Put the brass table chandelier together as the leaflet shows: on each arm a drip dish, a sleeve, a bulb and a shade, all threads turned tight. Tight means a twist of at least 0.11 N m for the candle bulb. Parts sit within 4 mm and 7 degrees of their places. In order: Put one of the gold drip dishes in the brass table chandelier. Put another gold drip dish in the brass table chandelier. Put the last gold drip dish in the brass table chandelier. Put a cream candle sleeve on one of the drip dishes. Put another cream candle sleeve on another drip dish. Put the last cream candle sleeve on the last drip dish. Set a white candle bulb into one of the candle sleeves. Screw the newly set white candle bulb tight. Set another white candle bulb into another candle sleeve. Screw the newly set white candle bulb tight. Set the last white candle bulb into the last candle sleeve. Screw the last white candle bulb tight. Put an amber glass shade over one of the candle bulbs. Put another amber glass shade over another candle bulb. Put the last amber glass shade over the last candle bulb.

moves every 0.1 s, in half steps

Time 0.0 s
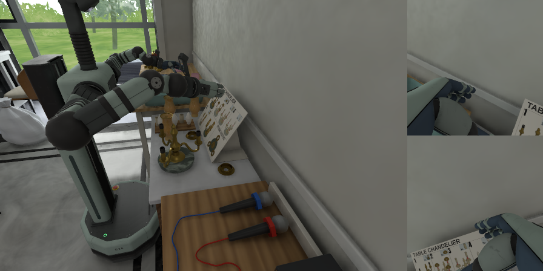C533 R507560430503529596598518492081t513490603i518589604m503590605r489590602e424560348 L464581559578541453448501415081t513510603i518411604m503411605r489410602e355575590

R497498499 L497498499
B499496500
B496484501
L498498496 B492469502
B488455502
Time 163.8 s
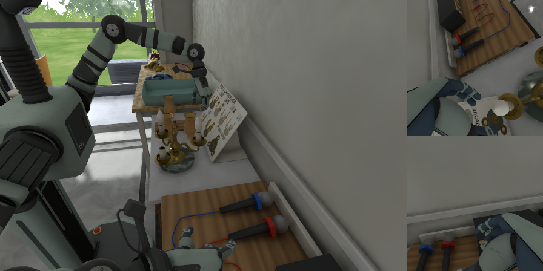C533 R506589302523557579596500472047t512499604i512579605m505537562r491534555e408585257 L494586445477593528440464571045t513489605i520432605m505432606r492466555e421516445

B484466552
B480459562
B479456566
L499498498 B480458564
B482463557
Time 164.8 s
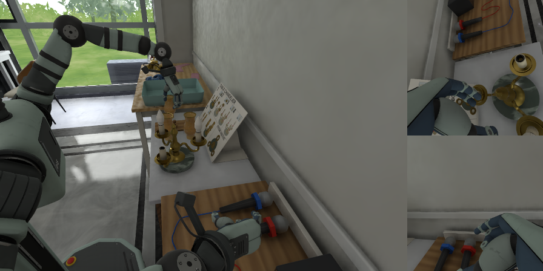C533 R519589314499557582600500501047t512499604i512579605m505537562r491534555e439584243 L465585448470593520421464550045t513489605i520432605m505432606r492466555e395516427

hold
hold
hold
hold
hold
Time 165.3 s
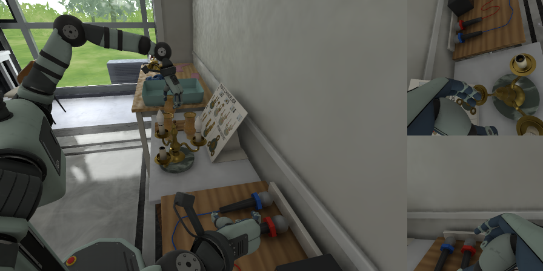C533 R519589314499557582600500501047t512499604i512579605m505537562r491534555e438585243 L465585447470593521421464550045t513489605i520432605m505432606r492466555e395516426

hold
hold
L485514525499488498500t500501500i500499500m500499500
L474532554499476498500t500503500i500497500m500497500
L462548586498458496500
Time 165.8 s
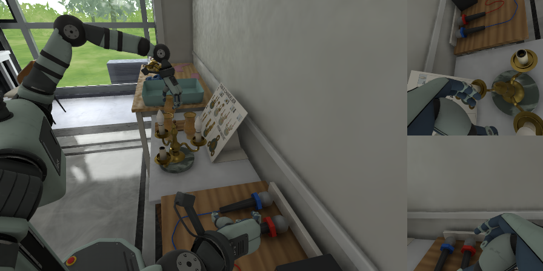C533 R519589314499557582600500501047t512499604i512579605m505536562r491534555e438584243 L464587451470593519419464546045t513489605i520432605m505432606r492466555e394516428

L456554606498442496500
L450554616497432495500
L447552619497426495500
L447552619499422494500
L446554617501420493500
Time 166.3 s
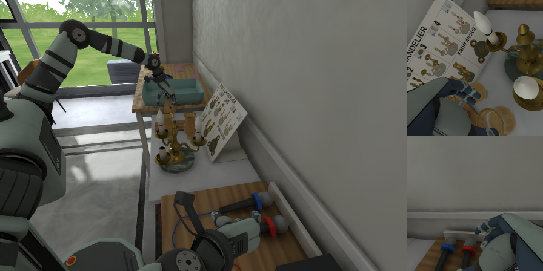C533 R519589314499557582600500501047t512499604i512579605m505537562r491534555e438584243 L452601478468595498405468496050t513492605i520429605m505429605r492466555e389520441

L448564612502420495500
L452570606502426495500
L458574594502436495500
L461572582503446497500
L470560560504462498500
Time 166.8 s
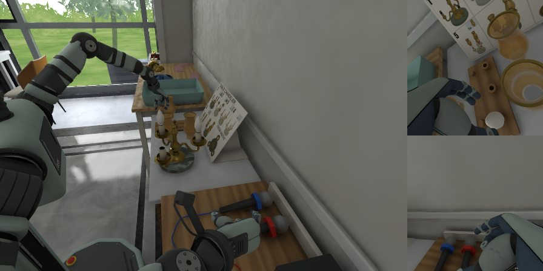C533 R519589314499557582600500501047t512499604i512579605m505537562r491534555e438585243 L439621506480596481429473435050t513492605i520429605m505429605r492466555e388532453

L480544538504478498500
L490522518502490499500
L495506504
hold
hold
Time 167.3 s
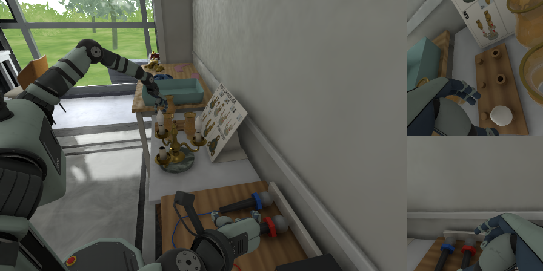C533 R519589314499557582600500501047t512499604i512579605m505537562r491534555e438585243 L437627511483596480437474427050t513492605i520429605m505429605r492466555e389536456

hold
hold
hold
L499498498
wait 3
L494512496
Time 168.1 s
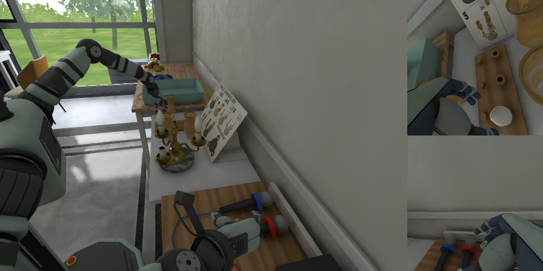C533 R519589314499557582600500501047t512499604i512579605m505537562r491534555e438585243 L437627511483597480437474427050t513492605i520429605m505429605r492466555e389536456

L492528493
L492540493
L494544496
L496548500
L498550501
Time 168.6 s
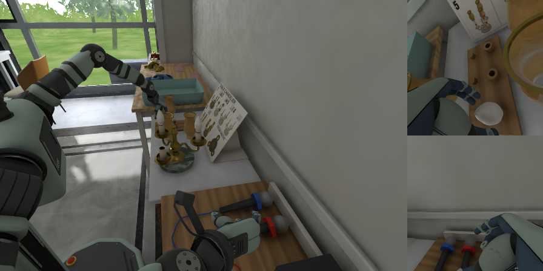C533 R519589314499557582600500501047t512499604i512579605m505537562r491534555e438585243 L436638510483596480437474427050t513492605i520429605m505429605r492466555e391541458

L498540501
L497528499
L497512499
L497504499
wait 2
Lt500498500i500502500m500502500
Lt500495500i500505500m500505500
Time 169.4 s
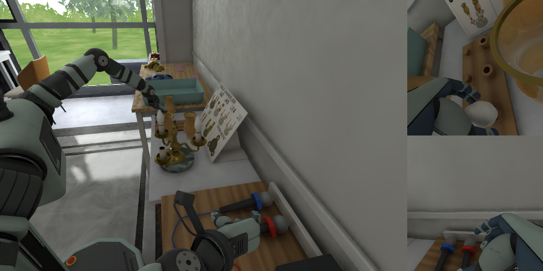C533 R519589314499557582600500501047t512499604i512579605m505537562r491534555e438585243 L436643510483596480437474427050t513492605i520429605m505429605r492466555e392545459

Lt500491500i500509500m500509500
Lt500489500i500511500m500511500
Lt500489500i500511500m500512500
Lt500489500i500511500m500511500
Lt500498499i499502499m500501499
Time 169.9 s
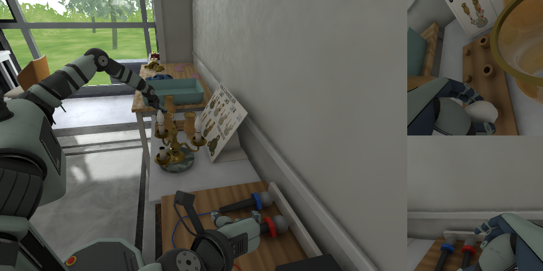C533 R519589314499557582600500501047t512499604i512579605m505537562r491534555e438585243 L436643510483597480437474427030t513484605i521441606m505441606r492466555e392545459

Lt501491498i499502499m500501498r500500498
Lt501486496i498504498m500503497
Lr500500497
Lt501486497i499509498m500507498
L498496501t501487497m500508498r500500498
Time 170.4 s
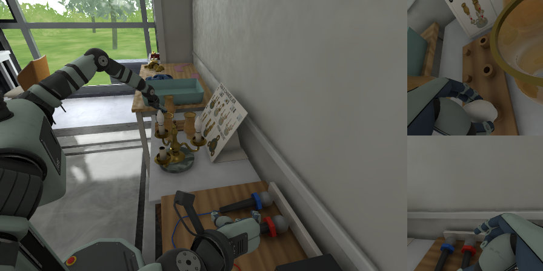C533 R519589314499557582600500501047t512499604i512579605m505537562r491534555e438585243 L436643510483596480437474427029t513481604i520439605m505440605r492466552e392545459

L498478501r500500498
L497458499r500500498
L497446499
L497444497m500507498r500500498
L496440495500504500500
